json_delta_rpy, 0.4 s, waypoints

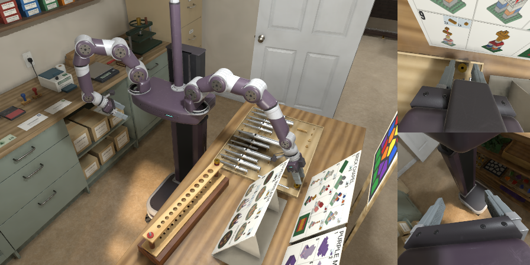R 147 -260 151, -56 48 -68, 65 76 0, 94. L 75 769 73, 1 45 -89, 100 -3 0, 41. Base. Camera 1147 818 1147, -67 -38 -63, -49 87 0

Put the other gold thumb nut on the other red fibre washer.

{"right": {"position": {"x": 0.1, "y": 0.0, "z": 0.0}}, "left": {"position": {"x": 0.4, "y": 1.0, "z": -45.8}}, "base": {"forward": -0.1, "left": 0.0, "turn_left": 0.0}}
